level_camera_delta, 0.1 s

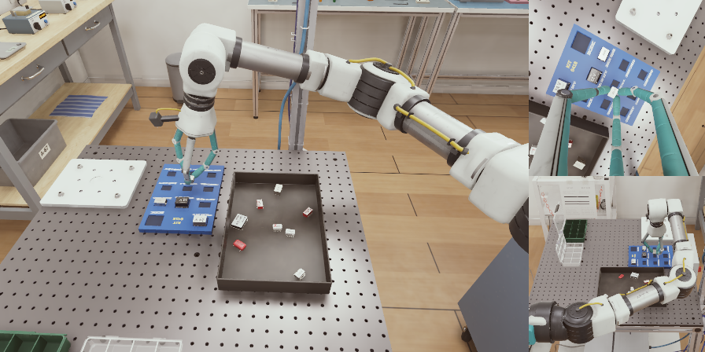R -173 528 586, -23 97 5, 10 -3 99, 13, tips 0 -21 199, 8 4 200, -8 4 200. Base. Camera 1482, 0 67 74, 100 -1 0

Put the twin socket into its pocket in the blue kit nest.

R487514504496493491497t500502499i499498500m500498499 B500500500
